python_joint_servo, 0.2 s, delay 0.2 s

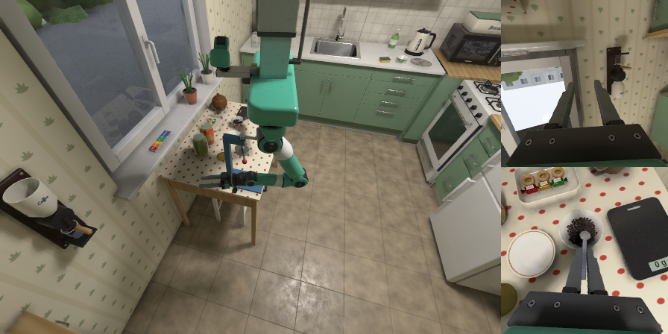R joints 80 10 91 -152 79 -45, 182 -583 91, 51 -27 -82, -55 -83 -7, 8. L joints 6 -38 136 5 -14 -5, 318 228 285, 99 8 -10, -8 100 0, 38. Torso joints 324. Base. Camera 24 900 1174, 5 -66 -75, -100 -7 0
right.servo_j([1.394, 0.179, 1.585, -2.655, 1.381, -0.787])
right.gripper.move(0.008)
left.servo_j([0.107, -0.661, 2.373, 0.096, -0.243, -0.094])
left.gripper.move(0.038)
torso.move(0.324)
base.move(0.000, 0.000, 0.000)

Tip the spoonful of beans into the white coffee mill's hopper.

right.servo_j([1.352, 0.342, 1.399, -2.739, 1.508, -0.525])
right.gripper.move(0.000)
left.servo_j([0.109, -0.662, 2.373, 0.104, -0.244, -0.103])
